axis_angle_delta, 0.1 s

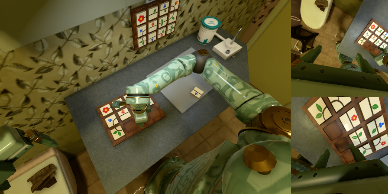R 420 -79 76, 1 0 -100, 81 -59 1, 66. L 464 238 320, 0 0 -100, 0 -100 0, 110. Base. Camera 244 69 682, 33 -35 -88, -74 -67 -1

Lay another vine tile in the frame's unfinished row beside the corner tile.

right position: -2.0 -5.6 0.0; rotation: -0.03 0.05 -1.00 9.1
left position: 0.0 0.0 0.0; rotation: 0.82 -0.56 0.05 0.1
base: 0.0 0.0 0.0
